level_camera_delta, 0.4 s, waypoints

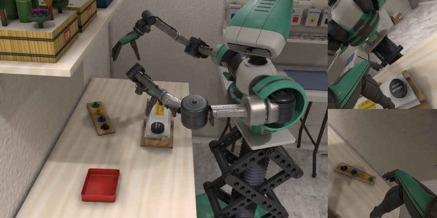R -156 591 1472, -1 100 -1, -99 -1 -16, 96, tips 15 -12 123, 21 106 124, 4 106 125, -13 107 122, -28 104 102. L 20 726 1187, 4 100 7, -100 4 -2, 96, tips 15 12 123, 24 -105 124, 6 -106 125, -10 -40 67, -22 -39 60. Base. Camera 864, 2 51 86, 100 -4 0

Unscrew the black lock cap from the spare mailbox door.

R500500500t500500500i500500500m500500500r500500500l500500500 L487497492493510505500t500500500i499500500r499500500l500500500 B500500500
